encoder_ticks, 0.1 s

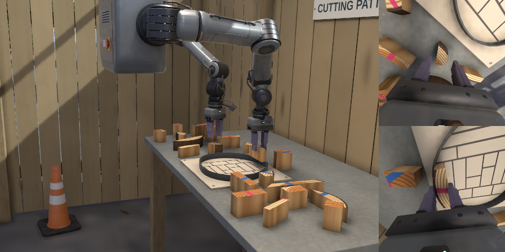R joints 87 5 -123 74 -57 6 73, 508 -43 89, 0 0 -100, -100 3 0, 32. L joints 89 35 -124 105 -57 -9 -87, 420 197 94, 0 0 -100, -90 -43 0, 50. Torso joints 566. Base. Camera -337 -1415 520, 36 91 -21, 93 -36 1
3040,2104,645,2886,1399,2118,2882,32,3063,2444,641,3238,1402,1947,1059,50,566,0,0,2048

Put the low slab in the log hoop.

3026,2101,642,2872,1409,2108,2880,24,3043,2436,636,3217,1417,1939,1047,50,566,0,0,2048
